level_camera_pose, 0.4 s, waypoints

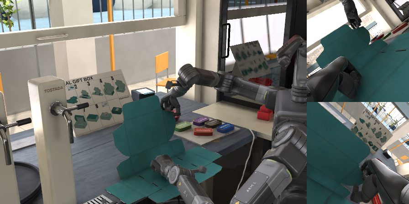R 64 550 1488, 4 100 -4, -68 6 73, 24, tips 17 20 107, 16 74 107, 6 44 75, -10 40 66, -21 39 59. L 19 718 1290, -25 78 58, 30 63 -71, 0, tips 21 -44 80, 17 -50 125, 6 -43 75, -10 -40 66, -22 -39 60. Base. Camera 729, -1 31 95, 100 2 0
R516638622504600496432506573024t500500500i500500500m500500500r500500500l500500500 L505680572475578558530563429000t500500500i500500500m500500500r500500500l500500500 B500500500

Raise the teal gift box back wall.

R531635607508599492432511572024t500499500i500498499 L505682573476579556531561427000t501500500i501507498r500500499
